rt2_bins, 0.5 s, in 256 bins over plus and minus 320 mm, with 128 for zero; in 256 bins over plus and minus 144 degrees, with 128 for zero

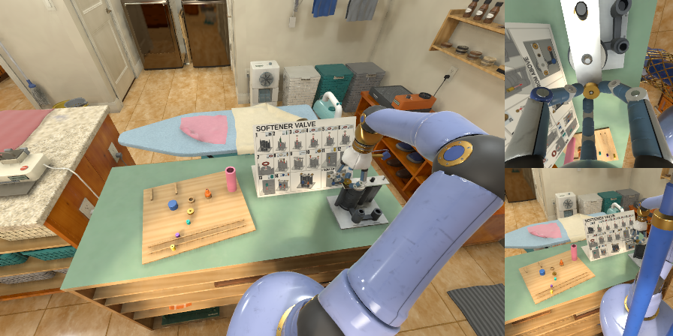R 481 -260 163, -1 0 -100, -81 59 1, 22, tips 0 -18 144, 21 13 146, -14 7 145. Base. Camera 20 140 750, 69 -9 -72, -13 -99 0

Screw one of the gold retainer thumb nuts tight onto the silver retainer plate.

0 127 127 128 128 128 128 216 128 126 129 128 127 128 127 128 128 128 128 128
